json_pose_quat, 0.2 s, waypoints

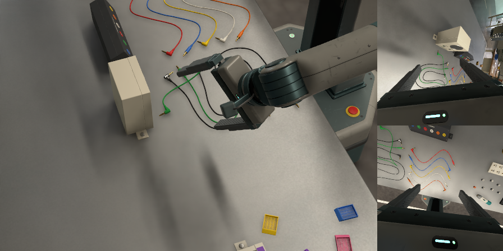R 442 5 237, 0 0 -100, 0 -100 0, 128. L 610 430 118, 28 -63 -72, 30 -66 69, 128. Camera 976 1155 1133, -25 -54 -81, -90 43 -1
{"right": {"position": [0.442, 0.005, 0.237], "rotation": [0.001, 1.000, 0.000, -0.001], "gripper": 0.128}, "left": {"position": [0.610, 0.430, 0.118], "rotation": [0.365, 0.907, 0.196, 0.076], "gripper": 0.128}}

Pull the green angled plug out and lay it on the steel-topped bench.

{"done": true}
